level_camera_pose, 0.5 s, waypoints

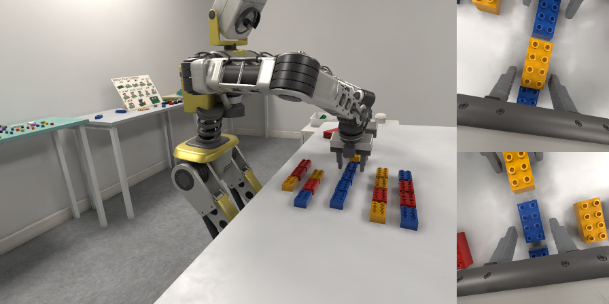R 370 347 829, 21 91 36, 85 0 -52, 54. L 428 352 928, -22 90 -37, -87 0 50, 54. Base. Camera 373, -2 31 95, 100 7 0
R593587457521591536585500448054 L607588482478590463413500550054 B500500500

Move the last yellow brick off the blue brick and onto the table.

R600579470518594530586500448054 L610588487477588459413500550014
